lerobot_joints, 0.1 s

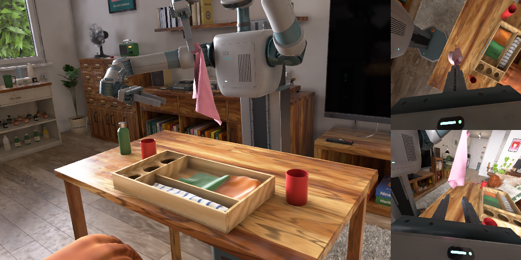R joints 85 59 -96 103 -18 62 -93, 500 -178 199, -30 92 -24, 95 31 0, 40. L joints 125 14 -88 95 130 -104 -151, 459 -23 411, -10 14 -99, 82 57 0, 2. Torso joints 604. Base. Camera 1425 802 460, -73 -63 -28, -64 77 -6
{"right_j1.pos": 84.7, "right_j2.pos": 59.2, "right_j3.pos": -96.2, "right_j4.pos": 103.1, "right_j5.pos": -18.0, "right_j6.pos": 62.3, "right_j7.pos": -92.5, "right_grip.pos": 31, "left_j1.pos": 125.2, "left_j2.pos": 14.5, "left_j3.pos": -87.9, "left_j4.pos": 95.0, "left_j5.pos": 130.0, "left_j6.pos": -103.9, "left_j7.pos": -150.8, "left_grip.pos": 1, "t1.pos": 603.9, "forward.pos": 0.0, "left.pos": 0.0, "turn_left.pos": 0.0}

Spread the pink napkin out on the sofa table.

{"right_j1.pos": 84.7, "right_j2.pos": 59.2, "right_j3.pos": -96.2, "right_j4.pos": 103.1, "right_j5.pos": -18.0, "right_j6.pos": 62.3, "right_j7.pos": -92.5, "right_grip.pos": 31, "left_j1.pos": 125.2, "left_j2.pos": 14.5, "left_j3.pos": -87.9, "left_j4.pos": 95.0, "left_j5.pos": 130.0, "left_j6.pos": -103.9, "left_j7.pos": -150.8, "left_grip.pos": 0, "t1.pos": 603.9, "forward.pos": 0.0, "left.pos": -0.1, "turn_left.pos": 0.0}
